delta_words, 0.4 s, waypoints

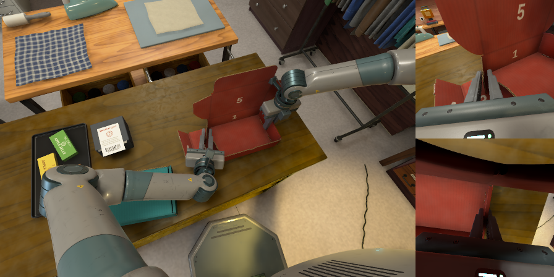R 288 751 413, 0 100 0, 95 0 32, 8. L 36 743 370, 6 40 91, 100 -1 -6, 16. Base. Camera 781, 5 91 42, 100 -5 0

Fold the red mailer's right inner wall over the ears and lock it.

R right 0 tipaway 0 close 2 L right 32 up 48 near 37 ccw 14 B500500500
